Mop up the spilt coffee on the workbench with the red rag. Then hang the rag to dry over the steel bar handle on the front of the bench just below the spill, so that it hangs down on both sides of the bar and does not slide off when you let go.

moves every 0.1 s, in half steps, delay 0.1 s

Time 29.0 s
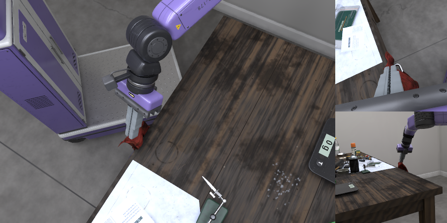C567 R467675306480587455426517565003e540592392

R486562511505496482500
R487562511504496484500
R486560513504498484500
R479556518503496486500
R468550522502490488500
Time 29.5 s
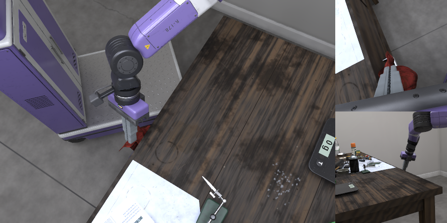C567 R462693309495591458427526563003e529598385

R458538528503484490500
R450526535502480492500
R446520539501480494500
R447518538501480494500
R455516531501482494500
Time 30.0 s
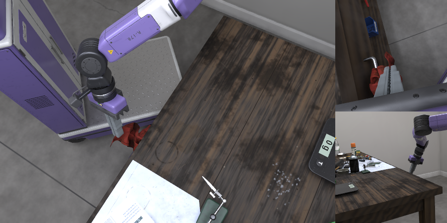C567 R451701317508591460420530552003e516602379

R465512524502486496500
R481504515
hold
R499498502
hold
